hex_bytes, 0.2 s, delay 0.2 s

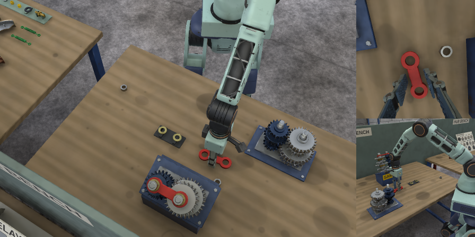R 123 1107 528, 1 100 0, -40 0 -92, 42. Base. Camera 1131, 0 85 52, 100 0 0

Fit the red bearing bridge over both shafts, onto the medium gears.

800800800800800800E54800800800
